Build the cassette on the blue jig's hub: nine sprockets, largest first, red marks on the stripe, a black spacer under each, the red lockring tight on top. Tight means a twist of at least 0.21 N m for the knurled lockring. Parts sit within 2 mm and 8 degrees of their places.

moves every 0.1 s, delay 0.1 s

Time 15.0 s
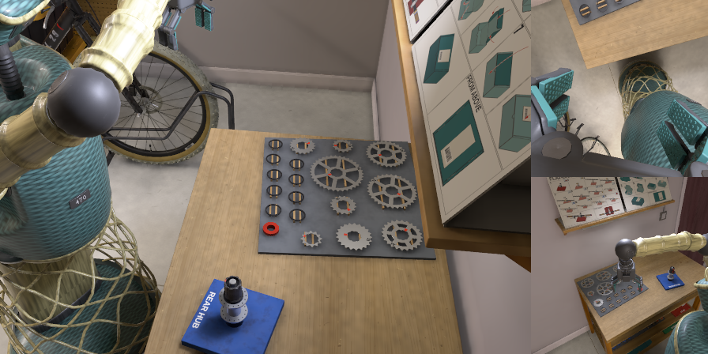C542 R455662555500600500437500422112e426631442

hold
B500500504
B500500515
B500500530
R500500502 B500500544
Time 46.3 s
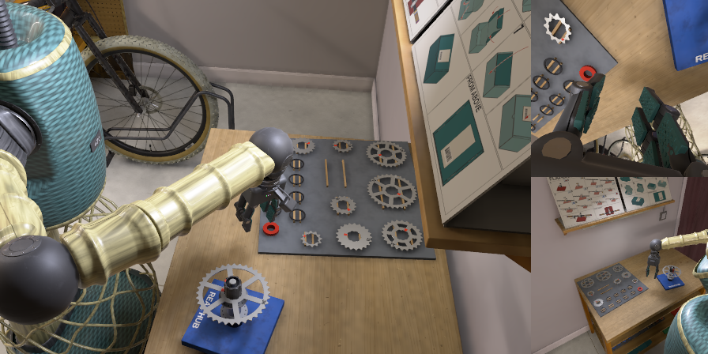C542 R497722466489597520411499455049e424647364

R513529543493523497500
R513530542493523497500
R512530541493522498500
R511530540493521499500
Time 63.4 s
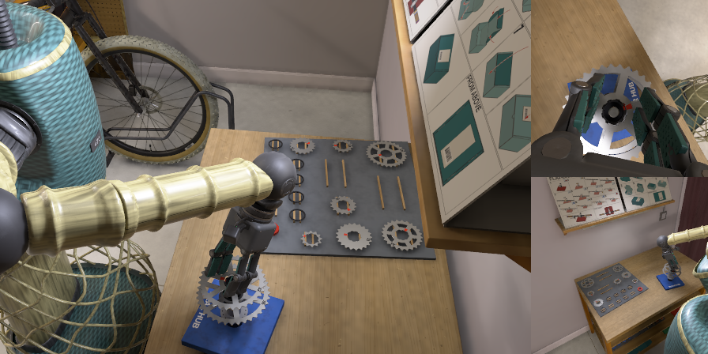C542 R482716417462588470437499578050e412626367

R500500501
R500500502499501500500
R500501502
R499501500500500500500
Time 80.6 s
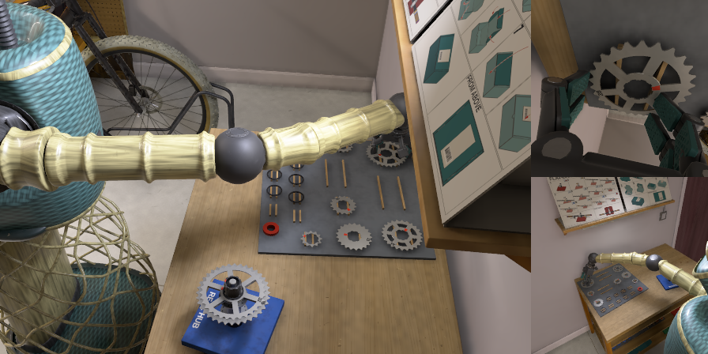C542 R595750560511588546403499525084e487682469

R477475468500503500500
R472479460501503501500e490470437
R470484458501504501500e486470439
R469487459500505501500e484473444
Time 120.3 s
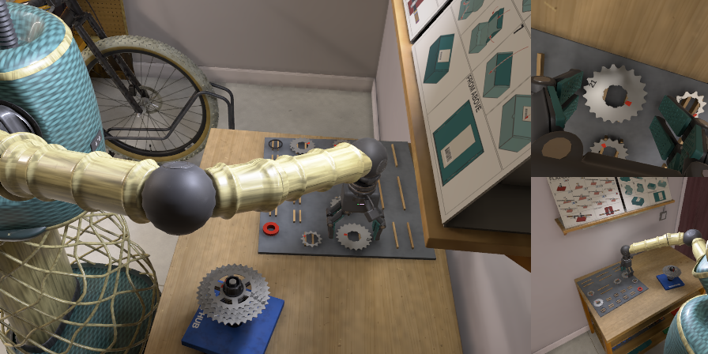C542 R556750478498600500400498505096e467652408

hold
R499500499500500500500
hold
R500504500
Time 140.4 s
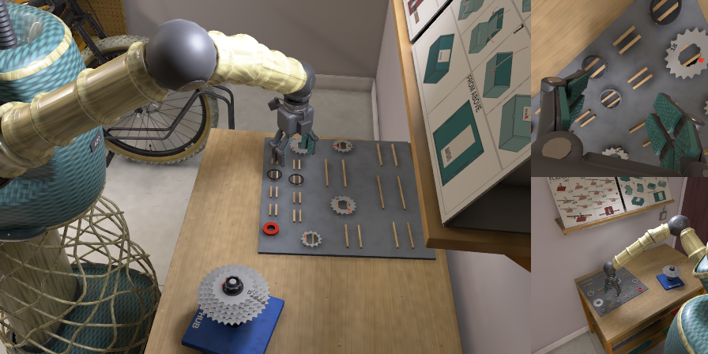C542 R522739540499600499589501546084e466615453

R515517550501530500500
R514518548501525500500
R512517538501520499500
R508513526501515499500
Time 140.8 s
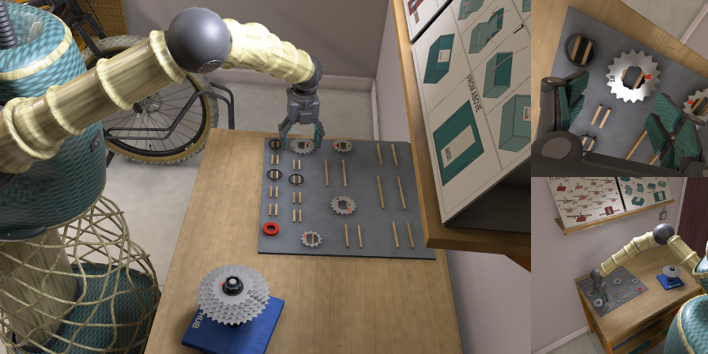C542 R528746562498600500600502506084e471621477

R505506513500508499500
hold
hold
hold
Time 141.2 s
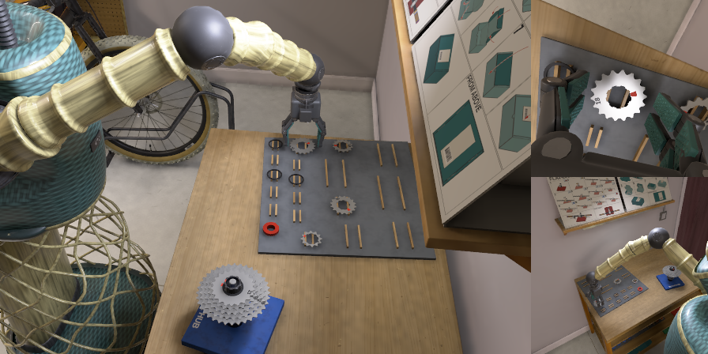C542 R530749566499600499600501495084e472624486

hold
hold
R499500499
hold
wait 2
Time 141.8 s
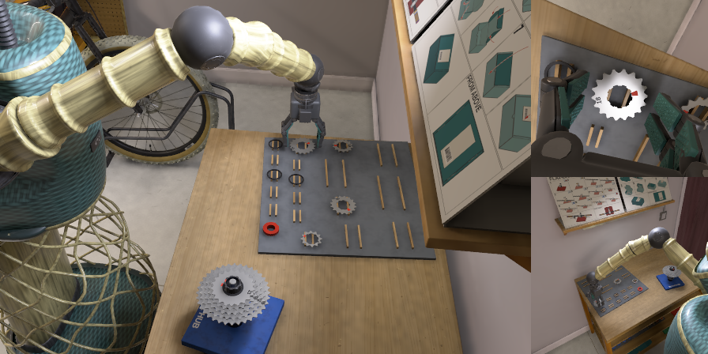C542 R529749566499600500600501496084e472624485

R500504499
R500507499
R500508499501500500500
R500507500
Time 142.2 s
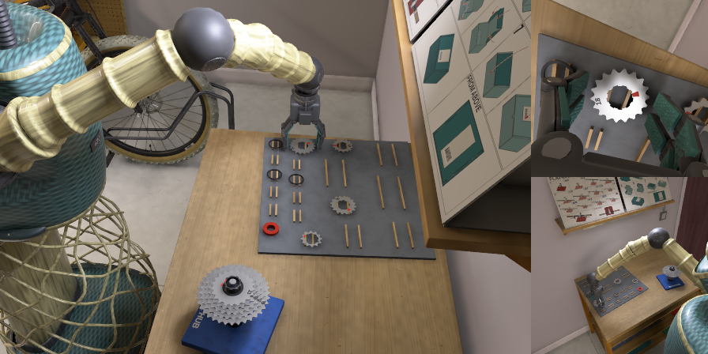C542 R530751566499600500600501496084e472625485

hold
hold
R500499500500500500482
hold
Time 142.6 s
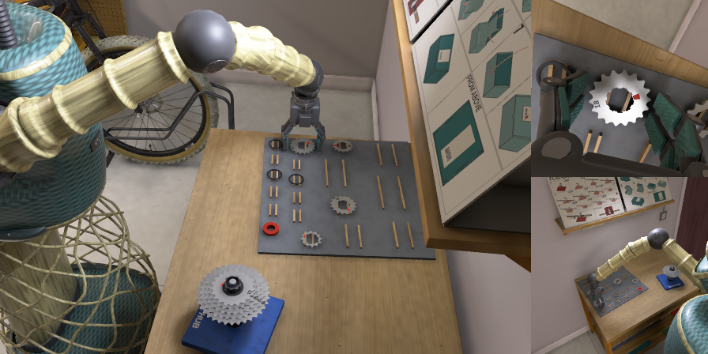C542 R530753566499600500600501496084e473626485

hold
R500500500
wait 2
R499489496500499500490
R497477490500496500500
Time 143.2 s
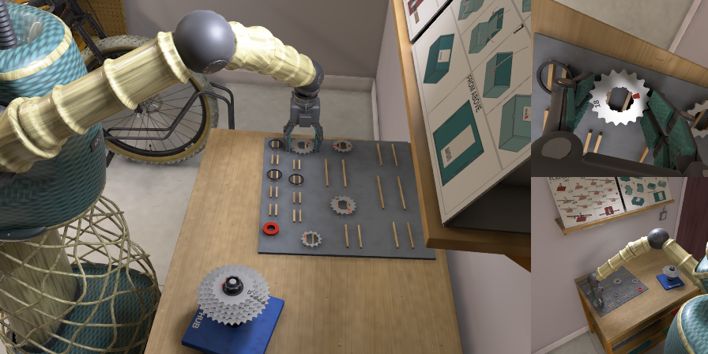C542 R530752566499600501600501496072e473626485

R493471477500492500500
R488474463499487500500e489476464
R487479454499483500500e489478455
R486483451500480501500e490484450
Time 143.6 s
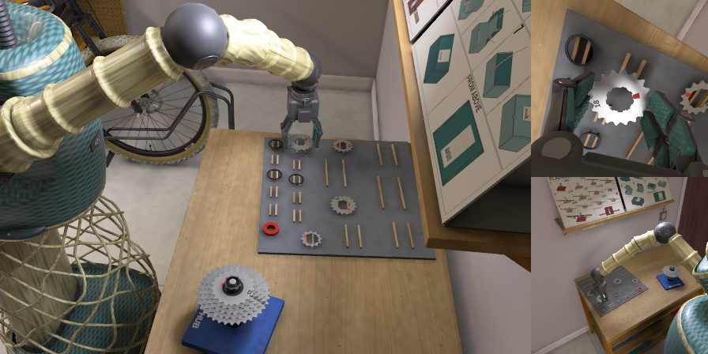C542 R527742556500600500600500508072e469617474

R486486450500478501500e490489448
R485487450499477501500
R485487450499476500500
R485487450499475500500
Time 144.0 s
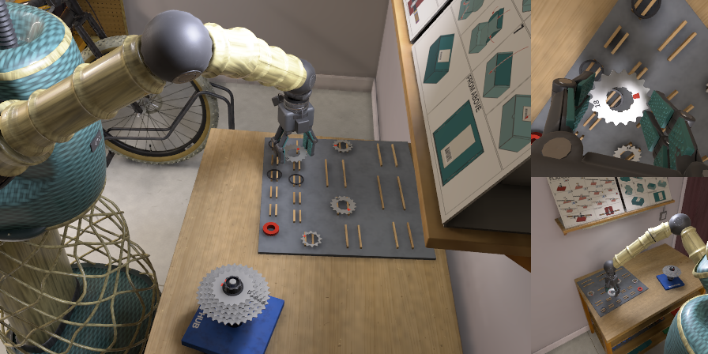C542 R520735535500600500592500539072e464611452

R485487450499475501500
R485487450499476501500
R486487450499476501500
R485487450499476500500
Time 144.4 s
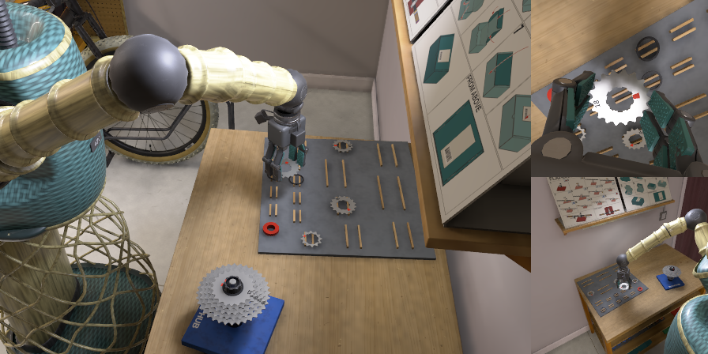C542 R514729513500600500571500570072e456609428

R485487450499476500500
R485486450500476501500
R485487450500476501500
R486488450499476501500
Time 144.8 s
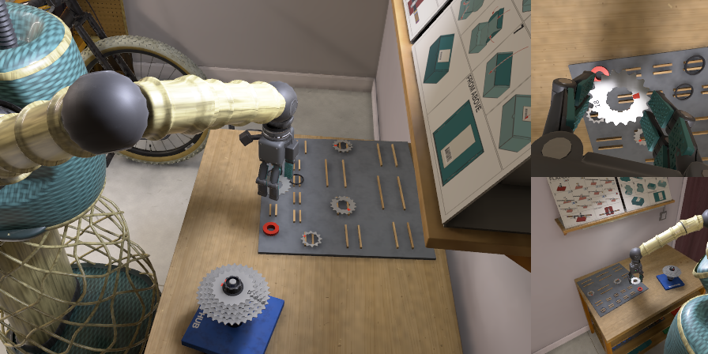C542 R507723491500600501541499591072e444611404

R486488451499476501500
R485487450499476500500
R485488450499476500500
R485490449499476501500
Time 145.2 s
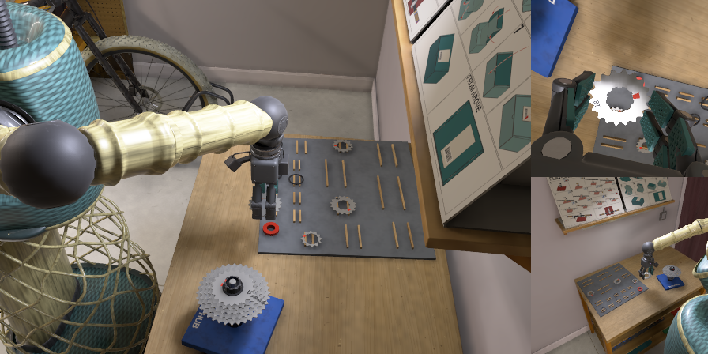C542 R500718470500600501506499600072e428616384

R486492449499477501500
R485493449499476501500e461523463
R484495449499476501500e461526465
R485498449499477501500
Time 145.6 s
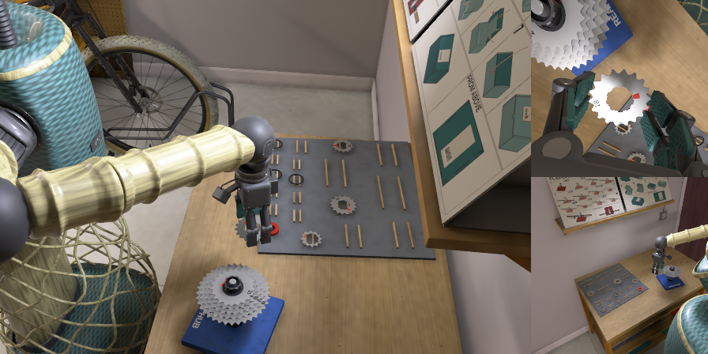C542 R494714448500600501469499595072e411625366

R486502449499479501500
R486504451499482500500
R488506461499486500500
R492507473499490501500
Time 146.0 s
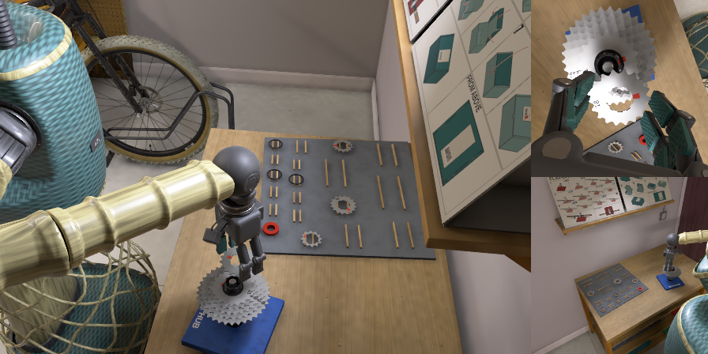C542 R487715426500600501441499581072e393637354

R497507487499495501500
R500505497
R500503500
hold
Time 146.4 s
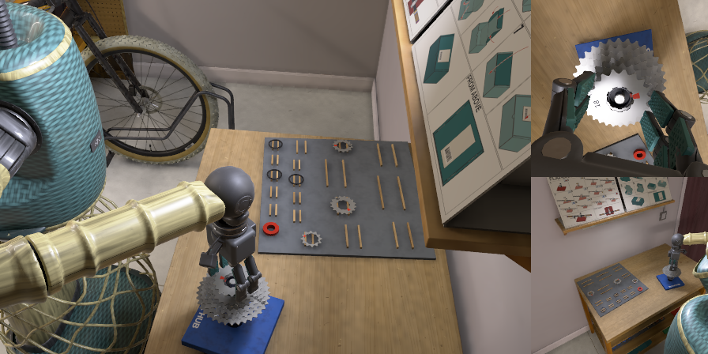C542 R485718419499600500434499575072e388641350

hold
hold
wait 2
R501499502
hold
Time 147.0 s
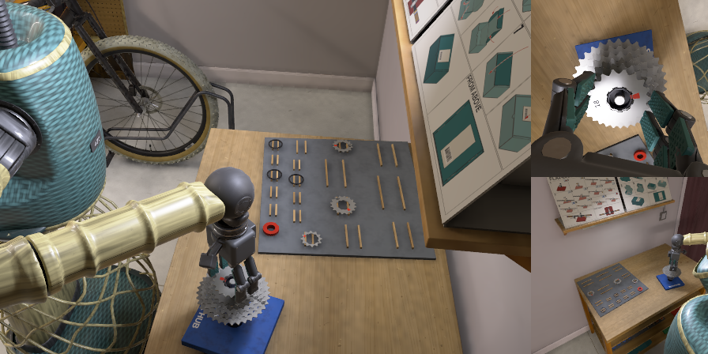C542 R485718419499600500434499575072e388641350

hold
hold
R499502501500499500500
R500505501
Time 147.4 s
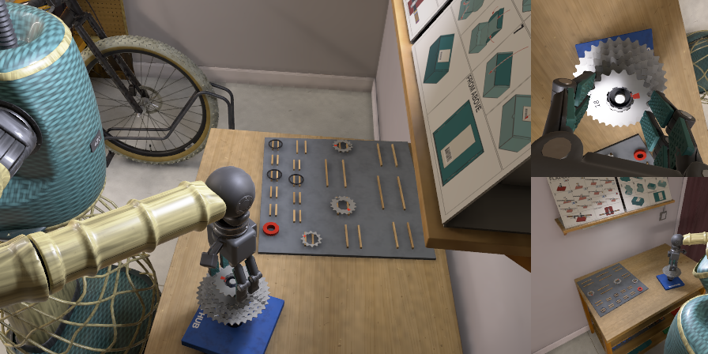C542 R485718419499600500434499575072e389641351

hold
R501501500
R500500501
R500500502
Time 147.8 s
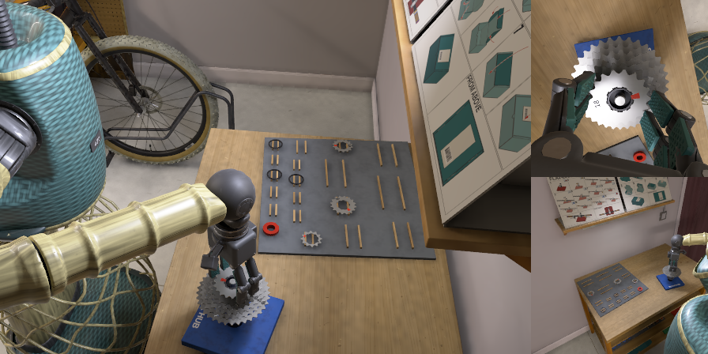C542 R485719419499600500433499574072e389641351

hold
R500501501
hold
hold
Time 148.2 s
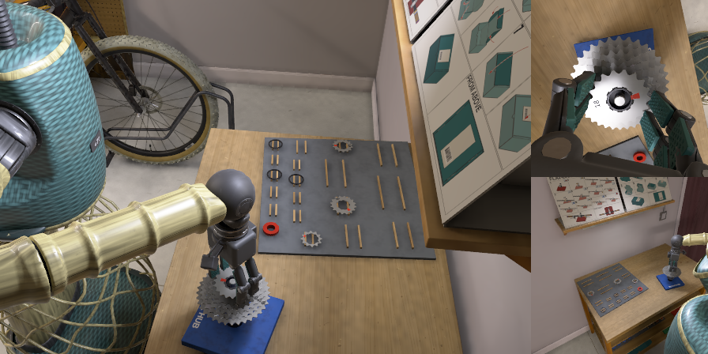C542 R485720419499600500433499574072e389641351

hold
R500503501
R500506501
R500507501
R500505501
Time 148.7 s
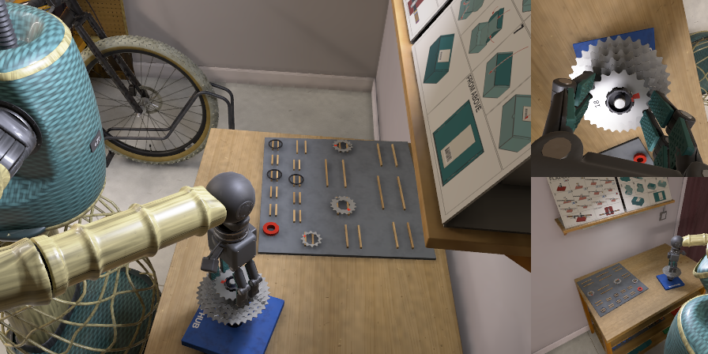C542 R485721419499600500433499574072e389642351

hold
hold
R500500501500500500510
R500500501500500500509
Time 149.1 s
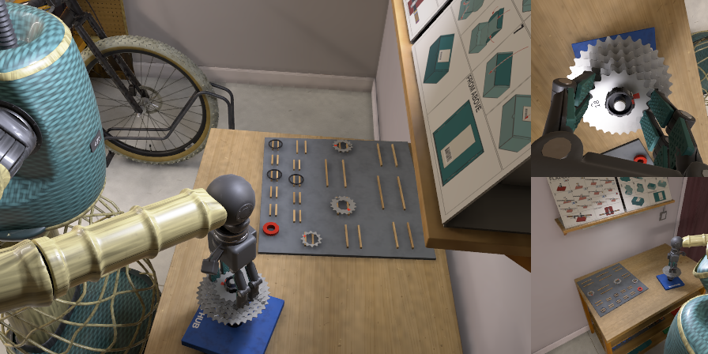C542 R485722419499600500433499574072e390642351

hold
hold
hold
hold
R500487501
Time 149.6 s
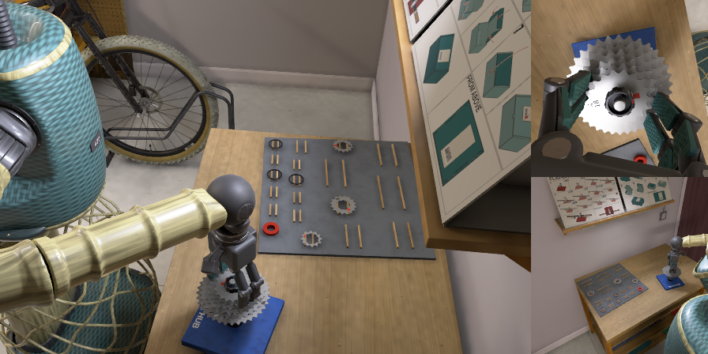C542 R485723419499600500433499574081e390642351

R500475503
R501474513500498500500
R504479526500496500500
R507489541500495500500e527482516
